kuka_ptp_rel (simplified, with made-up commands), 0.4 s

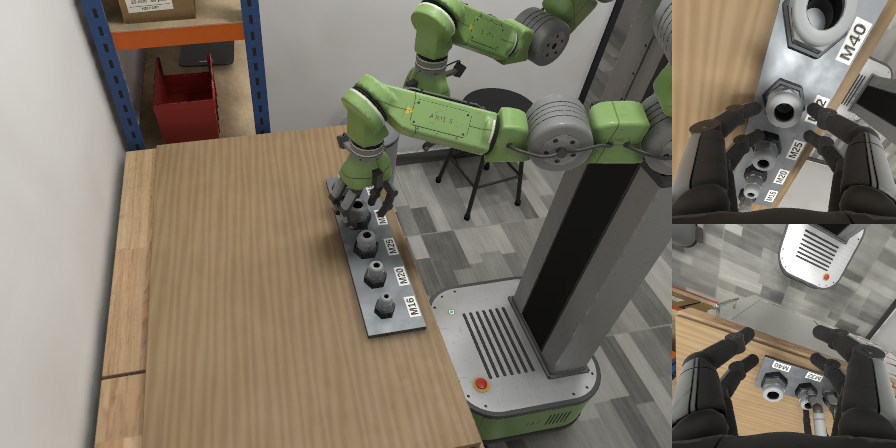R joints -20 -53 90 80 107 163 14, 349 -101 133, 0 0 -100, -39 92 0, 65, tips 18 -40 147, 18 40 147, -18 40 147, -18 -40 147. L joints -20 -9 80 31 44 -125 82, 505 44 65, 0 0 -100, -95 -32 0, 50, tips 18 33 147, 18 -33 147, -18 -32 146, -18 33 146. Torso joints 770. Base. Camera 709 789 832, -14 -68 -72, -98 19 1

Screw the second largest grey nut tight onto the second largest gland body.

R: PTP_REL {A1 0.00, A2 -0.16, A3 0.36, A4 -0.18, A5 -0.11, A6 0.12, A7 -0.11}
R: GRIP(64.5)
L: PTP_REL {A1 -1.31, A2 -2.26, A3 4.23, A4 -3.78, A5 -1.77, A6 2.74, A7 34.46}
L: GRIP(42.7)
L: SET_thumb({thumb_x 0.0, thumb_y -5.7, thumb_z 0.0})
L: SET_index({index_x 0.0, index_y 5.7, index_z 0.0})
L: SET_middle({middle_x 0.0, middle_y 4.7, middle_z 0.3})
L: SET_ring({ring_x 0.0, ring_y -5.7, ring_z 0.0})
SET_torso({t1 -1.0})
